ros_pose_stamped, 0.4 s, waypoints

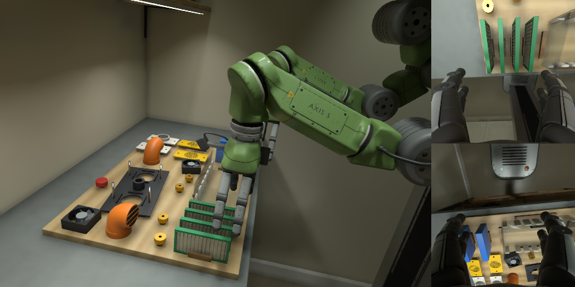R 373 -118 136, 0 0 -100, 0 100 0, 126, tips 18 -74 147, 18 74 147, -18 74 147, -18 -74 147. L 399 229 137, 0 0 -100, 0 -100 0, 126, tips 18 74 147, 18 -74 147, -18 -74 147, -18 74 147. Base. Camera 340 722 473, 21 -90 -39, -96 -26 10
right_pose: {position: {x: 0.3730, y: -0.1185, z: 0.1360}, orientation: {x: 0.000, y: -1.000, z: -0.001, w: 0.002}}
right_gripper: {position: 0.1261}
right_thumb: {thumb_x: 0.0184, thumb_y: -0.0738, thumb_z: 0.1467}
right_index: {index_x: 0.0184, index_y: 0.0736, index_z: 0.1467}
right_middle: {middle_x: -0.0184, middle_y: 0.0736, middle_z: 0.1467}
right_ring: {ring_x: -0.0184, ring_y: -0.0736, ring_z: 0.1467}
left_pose: {position: {x: 0.3987, y: 0.2285, z: 0.1368}, orientation: {x: -1.000, y: 0.000, z: 0.001, w: 0.002}}
left_gripper: {position: 0.1261}
left_thumb: {thumb_x: 0.0184, thumb_y: 0.0740, thumb_z: 0.1466}
left_index: {index_x: 0.0184, index_y: -0.0741, index_z: 0.1465}
left_middle: {middle_x: -0.0184, middle_y: -0.0741, middle_z: 0.1465}
left_ring: {ring_x: -0.0184, ring_y: 0.0741, ring_z: 0.1465}
base: {forward: 0.0000, left: 0.0000, turn_left: 0.000}

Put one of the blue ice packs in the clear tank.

right_pose: {position: {x: 0.3722, y: -0.1171, z: 0.1366}, orientation: {x: 0.000, y: -1.000, z: -0.001, w: 0.002}}
left_pose: {position: {x: 0.3981, y: 0.2299, z: 0.1369}, orientation: {x: -1.000, y: 0.000, z: 0.001, w: 0.001}}
base: {forward: 0.0549, left: -0.0362, turn_left: 0.088}
